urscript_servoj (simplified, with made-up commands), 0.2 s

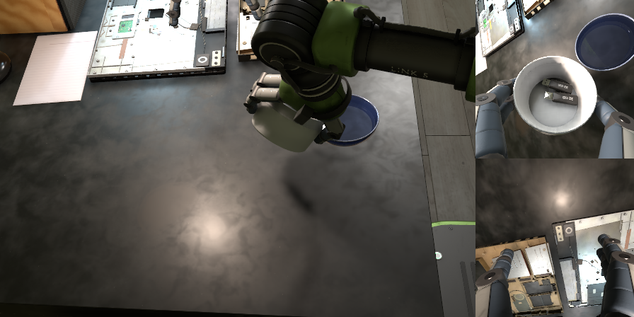R joints 0 39 37 0 -116 0, 600 -221 119, 0 0 -100, 100 0 0, 126, tips 0 -75 146, 12 74 147, -12 74 147. L joints -19 1 88 16 -102 -5, 464 14 97, 34 -44 -83, -86 23 -46, 92, tips 0 55 146, 12 -55 147, -12 -53 147. Torso joints 740. Camera 414 640 720, 14 -65 -74, -99 -10 -10
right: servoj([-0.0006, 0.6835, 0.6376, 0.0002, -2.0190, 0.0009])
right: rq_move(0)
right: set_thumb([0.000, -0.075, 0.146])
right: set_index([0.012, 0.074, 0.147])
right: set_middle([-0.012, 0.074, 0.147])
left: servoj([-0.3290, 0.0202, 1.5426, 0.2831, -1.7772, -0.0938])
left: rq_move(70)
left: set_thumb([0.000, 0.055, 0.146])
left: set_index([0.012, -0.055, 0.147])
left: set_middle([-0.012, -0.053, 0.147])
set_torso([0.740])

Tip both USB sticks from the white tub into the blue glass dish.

left: servoj([-0.4705, 0.0764, 1.5028, 0.1057, -1.8350, -0.1719])
left: rq_move(100)
left: set_thumb([0.000, 0.046, 0.146])
left: set_index([0.012, -0.046, 0.147])
left: set_middle([-0.012, -0.047, 0.147])
